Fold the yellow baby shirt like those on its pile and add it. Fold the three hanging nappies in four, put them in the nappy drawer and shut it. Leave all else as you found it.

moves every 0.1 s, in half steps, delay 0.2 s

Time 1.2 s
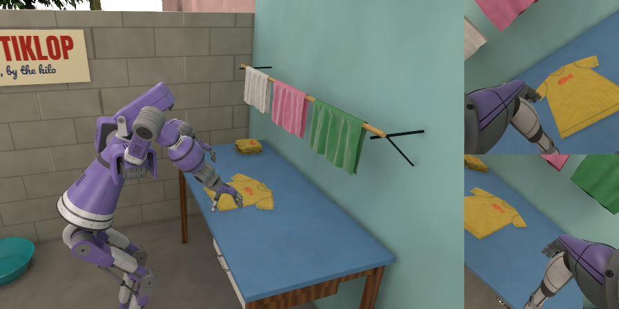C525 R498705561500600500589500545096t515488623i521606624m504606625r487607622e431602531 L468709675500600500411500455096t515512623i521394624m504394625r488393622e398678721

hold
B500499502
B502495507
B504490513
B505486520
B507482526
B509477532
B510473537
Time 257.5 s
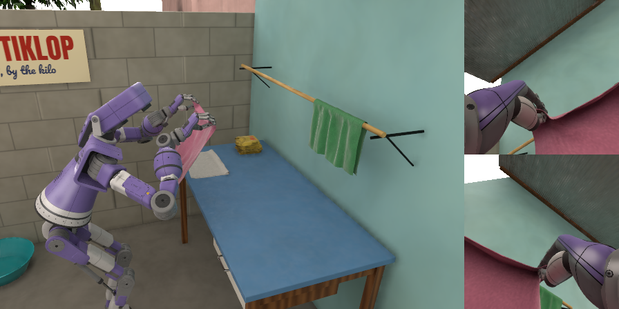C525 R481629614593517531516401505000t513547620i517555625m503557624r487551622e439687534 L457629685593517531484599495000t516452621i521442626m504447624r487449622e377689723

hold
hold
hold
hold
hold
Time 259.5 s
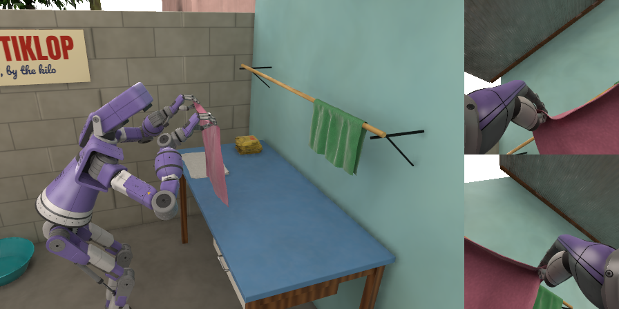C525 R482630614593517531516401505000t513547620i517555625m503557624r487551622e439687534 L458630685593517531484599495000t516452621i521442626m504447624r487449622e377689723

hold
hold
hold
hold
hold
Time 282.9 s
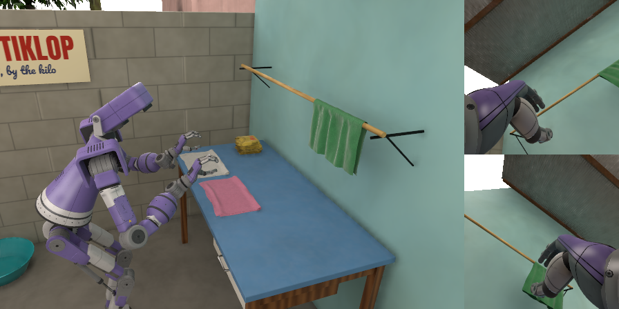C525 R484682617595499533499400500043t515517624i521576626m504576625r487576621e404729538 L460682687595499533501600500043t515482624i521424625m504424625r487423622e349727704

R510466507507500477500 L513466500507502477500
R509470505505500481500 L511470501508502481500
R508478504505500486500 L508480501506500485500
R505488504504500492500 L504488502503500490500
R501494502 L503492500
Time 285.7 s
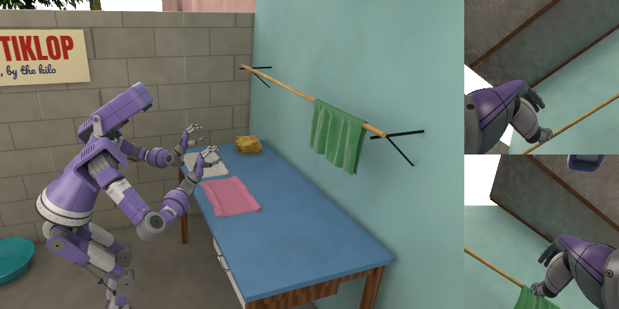C525 R488670619591474531475403491043t515517624i521576626m504576625r487576621e423714536 L464670688592474531524597508043t515482624i521424625m504424625r487423622e362714714

B502499500
B504496500
B506492500
B509488500
B512485500
B514482500
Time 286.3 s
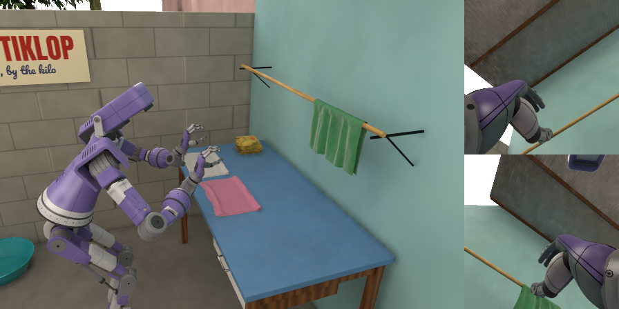C525 R489670619591474531475403492043t515517624i521576626m504576625r487576621e425714535 L466670687592474531524597508043t515482624i521424625m504424625r487423622e364714713

B517479500
B519477500
R502500499 B521474500
B523472500
B525470499
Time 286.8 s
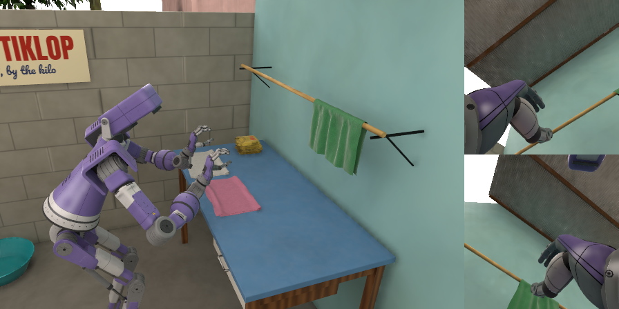C525 R500670611591474531475403491043t515517624i521576626m504576625r487576621e436714528 L477670680592474531525597508043t515482624i521424625m504424625r487423622e375714706

B527467499
B528465500
B530463500
B531462500
B530463500
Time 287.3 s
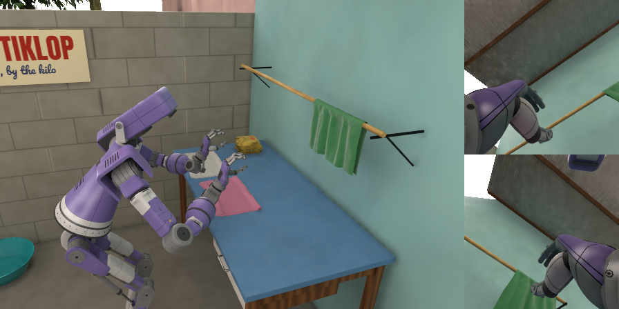C525 R521670598591474531475403492043t515517624i521576626m504576625r487576621e459714513 L498670667592474531525597508043t515482624i521424625m504424625r487423622e399714692

B531461500
B532461500
B532460500
B532461500
B532461499
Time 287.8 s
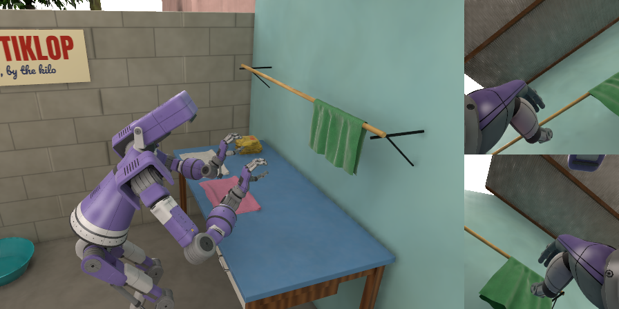C525 R542670585591474531475403492043t515517624i521576626m504576625r487576621e477714502 L518670654592474531525597508043t515482624i521424625m504424625r487423622e417714681

B531462499
B530462500
B528465500
B527467500
B526468500
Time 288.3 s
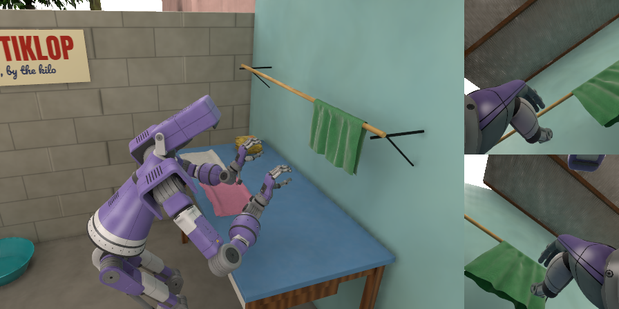C525 R567670569592474531476403491043t515517624i521576626m504576625r487576621e504714485 L544670638592474530524597508043t515482624i521424625m504424625r487423622e444714664

B524470500
B522473500
B520475500
B518478500
B516481499
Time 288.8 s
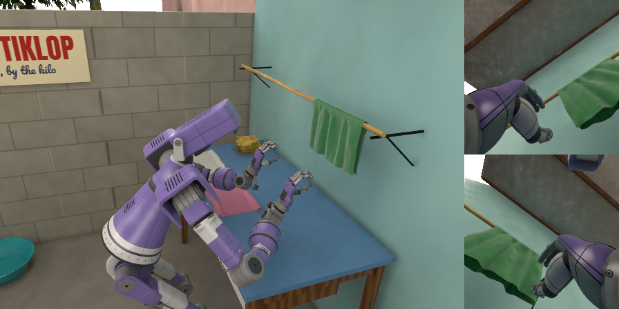C525 R583670559591474531475403491043t515517624i521576626m504576625r487576621e518714476 L560670627592474530524597508043t515482624i521424625m504424625r487423622e458714655

B513484499
B511487500
B508490501
B505494500
B502497500
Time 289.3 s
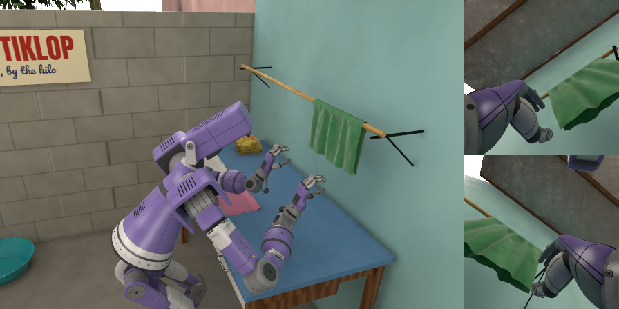C525 R594670552592474531475403492043t515517624i521576626m504576625r487576621e529714469 L571670621592474530524597508043t515482624i521424625m504424625r487423622e469714648

hold
hold
hold
hold
R504500502500500497500t500501500i500499500m500499500r500499500 L503500500500500497500t500499500m500501500r500501500
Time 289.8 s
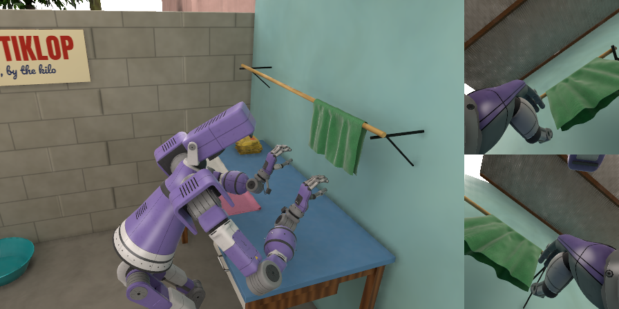C525 R595670551591474531475403492043t515517624i521576626m504576625r487576621e531714468 L572670620592474530525597508043t515482624i521424625m504424625r487423622e470714647

R510500503502500496500 L508500501502500496500
R515502503502500493500 L516502505502500493500
R520502507504500489500 L522502506504500489500
R526502508505498486500 L526502505505500486500
R529502508505498486500 L529502505505498484500
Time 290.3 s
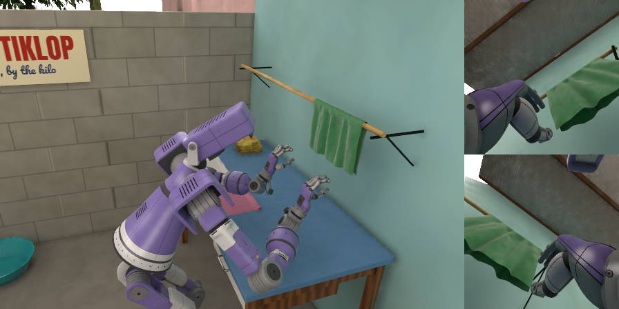C525 R598670552590468530470405490041t515518624i521575626m504575625r487575621e533714471 L575670620590469530530595510042t515482624i521424625m504425625r487424622e474714645

R529504508506500485500 L530502507505498484500
R529504508506500485500 L530504507505500486500
R529502508505500486500 L528502506505500486500
R523502507503500488500 L522502506504498489500
R516500505503500490500 L517502502504498492500
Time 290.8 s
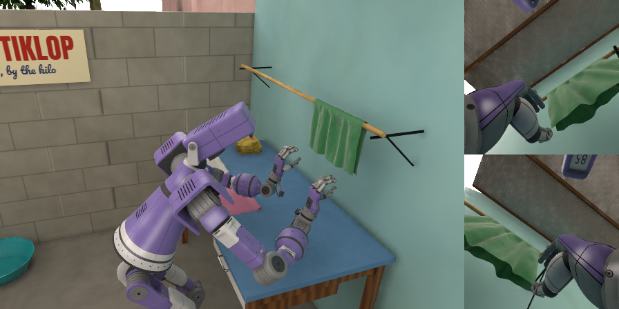C525 R606670554584455529457411485041t515518624i521575626m504575625r487575621e538713480 L583670622584454529543589514042t515482624i521424625m504425625r487424622e484713640

R511500504 L511500501504500495500
R506502501502500499500
hold
hold
R500498500
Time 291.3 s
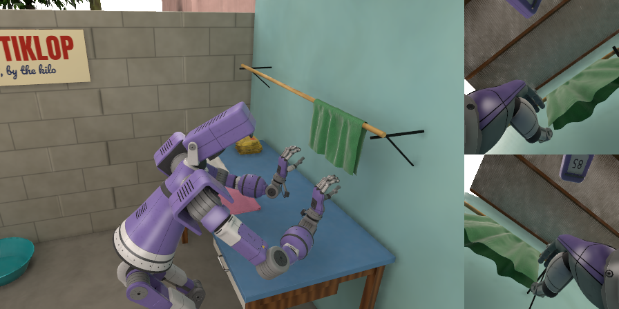C525 R609670555582450528453413483041t515518624i521575626m504575625r487575621e539712484 L585670622582450528547587517042t515482624i521424625m504425625r487424622e488712639

R501498502
R507498502 L507498502499500498500
R514496505 L515494503
R523492507 L525490506
R531488511 L531490511
R535484513 L534486512
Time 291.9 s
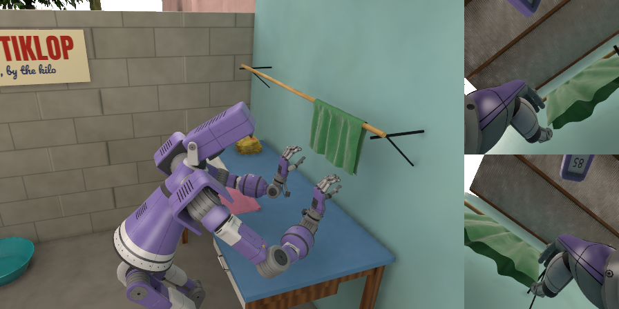C525 R610670555582450528453413483041t515518624i521575626m504575625r487575621e540712485 L587670623582450528548586516042t515482624i521424625m504425625r487424622e489712638

R534484512 L535484509
R526484508 L528484506
R518484507 L519484505498500501500
R511484504 L511484504
R504484502 L504484502
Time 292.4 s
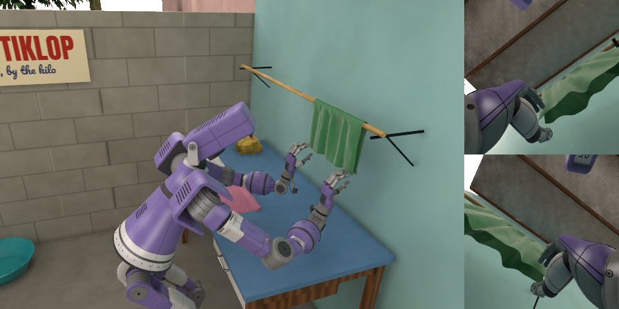C525 R619666558582450528453413483041t515518624i521575626m504575625r487575621e544708491 L595666625582449528548586516042t515482624i521424625m504425625r487424622e496708635

R503484500 L501484502
R502482499 L500482500
R500482500 L502482499
R500484500 L500482500
R502486499 L500484500
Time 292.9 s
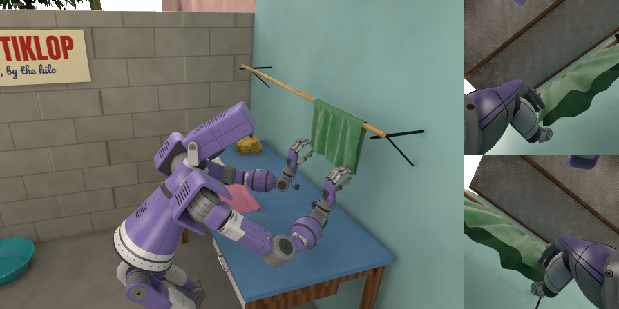C525 R620661559582450528453413483041t515518624i521575626m504575625r487575621e546706492 L597661626582450529547587516042t515482624i521424625m504425625r487424622e498706635

R500486500 L500486500
R500486500 L500486500
R497488500499500498500 L497488500
R496490498 L497490500
R496492498 L497494500
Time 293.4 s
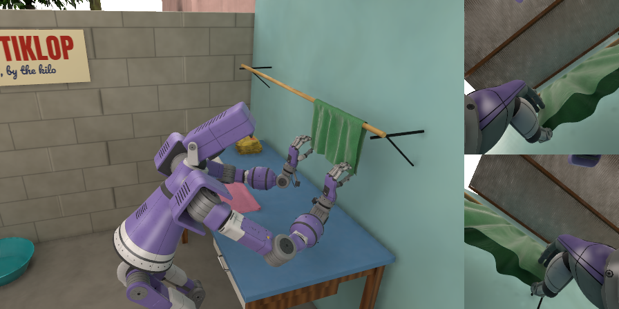C525 R620657559582450528453413483041t515518624i521575626m504575625r487575621e546704491 L597657626582450529547587516042t515482624i521424625m504425625r487424622e498705636

L497496500
hold
hold
hold
hold
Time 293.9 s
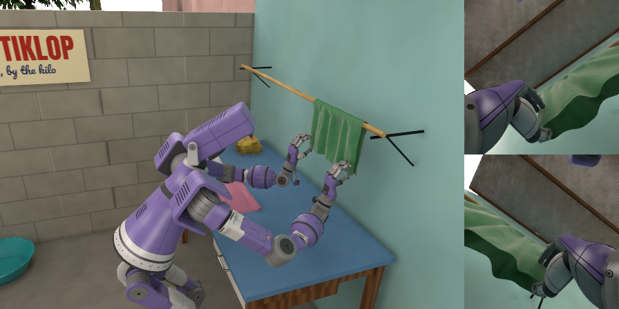C525 R620656558582450529452414484041t515518624i521575626m504575625r487575621e546704490 L596655626582450529547587516042t515482624i521424625m504425625r487424622e497705637

hold
hold
hold
hold
Rt500504500i500497500m500497500r500497500 Lt500497500i500503500m500504500r500504500
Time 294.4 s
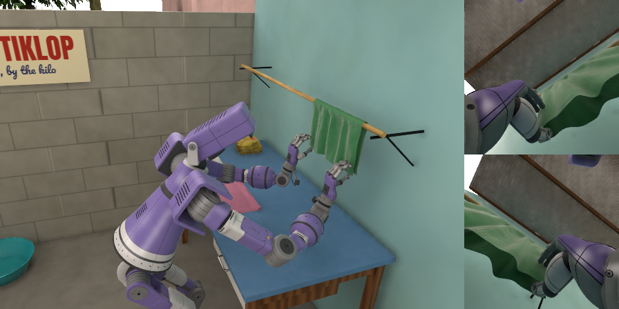C525 R620656558582450529452414484041t515518624i521575626m504575625r487575621e546704490 L596656626582450529547587516042t515482624i521424625m504425625r487424622e497705637

Rt500506499i500496499m500498499 Lt501492499i499504500m500502500
Rt500500501i500499500m500499500 Lt502480496i499511499m500505499
Rt500502500i500497500m500499500r500497500 Lt503470490i499517496m500509497r500505500
Rt501510498i500494499m500497500r500494500 Lt502478493m500509498r500506500
Rt502518496i499489498m500494499r500494500 Lt500494499i500505499r500507500
Rt502521494i499488497m500493498r500495500 Lt499505503i500500501m500502501r500506500
